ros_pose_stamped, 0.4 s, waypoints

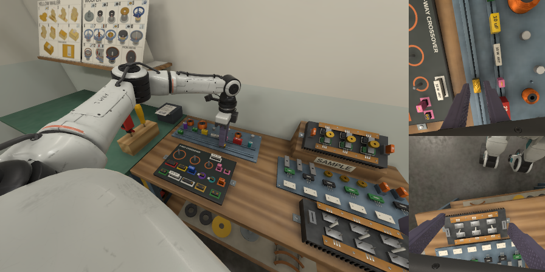R 392 -202 235, 0 0 -100, 0 100 0, 128. L 548 302 43, 0 0 -100, 96 28 0, 29. Base. Head 41 40. Camera 134 56 470, 58 50 -64, 66 -75 0
right_pose: {position: {x: 0.3915, y: -0.2021, z: 0.2349}, orientation: {x: 0.001, y: 1.000, z: 0.001, w: 0.001}}
right_gripper: {position: 0.1280}
left_pose: {position: {x: 0.5483, y: 0.3016, z: 0.0430}, orientation: {x: 0.599, y: 0.801, z: 0.001, w: 0.000}}
left_gripper: {position: 0.0286}
base: {forward: 0.0000, left: 0.0000, turn_left: 0.000}
head: {pan: 0.717, tilt: 0.697}

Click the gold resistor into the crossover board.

right_pose: {position: {x: 0.3916, y: -0.2020, z: 0.2347}, orientation: {x: 0.001, y: 1.000, z: 0.001, w: 0.000}}
left_pose: {position: {x: 0.5486, y: 0.3011, z: 0.0246}, orientation: {x: 0.598, y: 0.801, z: 0.000, w: 0.000}}
base: {forward: 0.0001, left: -0.0001, turn_left: 0.000}
